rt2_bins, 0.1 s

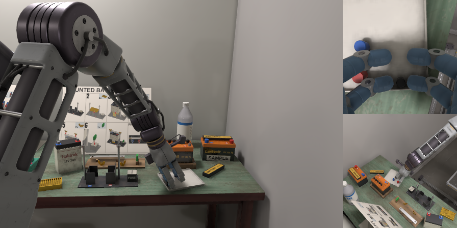R 674 497 16, 41 10 -91, 26 -97 0, 16, tips 18 -16 131, 18 16 130, -18 16 131, -18 -16 131. Camera 565 -303 454, 11 96 -25, 99 -10 4

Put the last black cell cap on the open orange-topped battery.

0 128 129 127 128 128 128 223 128 128 128 128 128 128 128 128 128 128 128 128
